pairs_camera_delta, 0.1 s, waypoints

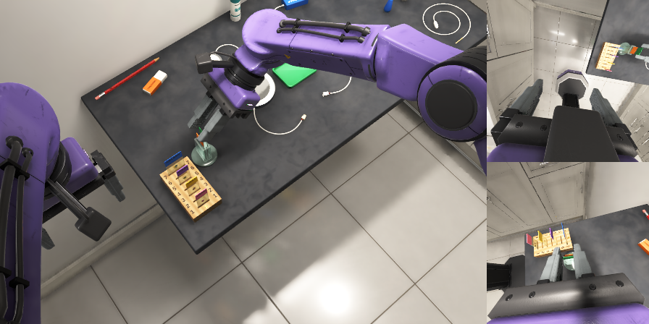R -78 -61 832, -57 67 47, -56 -74 37, 24. L -210 65 578, 0 43 90, 79 -55 27, 94. Camera 830, 0 -43 -90

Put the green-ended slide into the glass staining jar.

R: position x=+0 y=+3 z=+7 grip=-4 | L: position x=+0 y=+0 z=+0
